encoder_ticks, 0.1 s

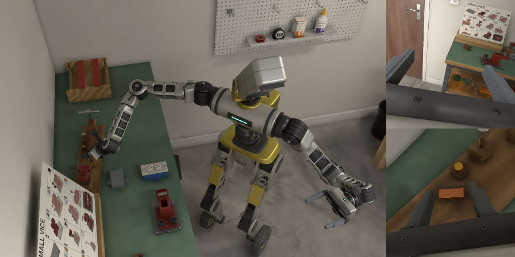R joints 93 66 -124 79 -134 75 117, 448 -623 33, 6 -76 -64, -100 -7 0, 55. L joints -18 36 67 112 -62 80 -50, 326 445 250, 82 -57 -7, -58 -81 -4, 110. Torso joints 418. Base. Camera 1241 494 1497, -59 -38 -71, -55 84 0
3109,2801,639,2944,525,2904,3378,55,1841,2457,2810,3320,1341,2962,1474,110,418,0,0,2048

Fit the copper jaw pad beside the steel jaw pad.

3102,2799,640,2929,525,2891,3375,55,1841,2457,2809,3320,1341,2962,1474,110,418,0,0,2048
